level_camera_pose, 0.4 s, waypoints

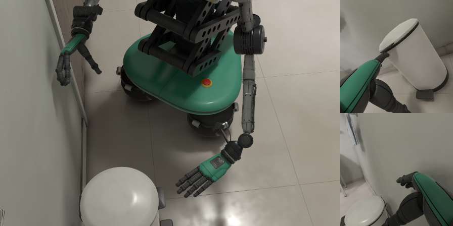R -276 958 841, 37 59 -72, -71 -33 -62, 96, tips 15 -12 123, 21 106 124, 4 106 125, -13 107 122, -28 104 102. L 92 1270 624, -34 91 -23, 75 41 52, 96, tips 15 12 123, 27 -143 98, 4 -152 103, -17 -136 107, -33 -115 95. Camera 1559, 0 81 59, 100 0 0
R431739460537559428429467438096t500500500i500500500m500500500r500500500l500500500 L523817406466591477575541552096t500500500i500500500m500500500r500500500l500500500

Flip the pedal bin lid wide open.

L513823400469592477573539556096l500500499
